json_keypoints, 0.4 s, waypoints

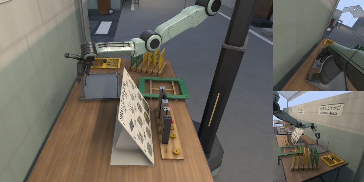R 626 537 164, 25 16 -96, 59 -81 2, 55, tips 19 19 148, 30 94 150, 8 93 150, -13 50 77. Base. Camera -148 1260 737, 40 -74 -55, -87 -49 3
{"arm": {"points": [596.3, 518.2, 279.1, 603.9, 567.1, 163.6, 647.8, 506.5, 165.0], "thumb": [19.4, 19.5, 148.4], "index": [30.5, 94.0, 150.0], "middle": [8.2, 92.8, 149.8], "ring": [-13.4, 49.5, 76.8]}, "base": [0.0, 0.0, 0.000]}

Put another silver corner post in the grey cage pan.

{"arm": {"points": [596.0, 518.0, 287.5, 603.2, 567.5, 171.9, 647.9, 505.8, 173.4], "thumb": [19.5, 18.4, 148.3], "index": [30.5, 93.7, 150.3], "middle": [8.2, 93.4, 149.7], "ring": [-13.9, 48.0, 79.4]}}
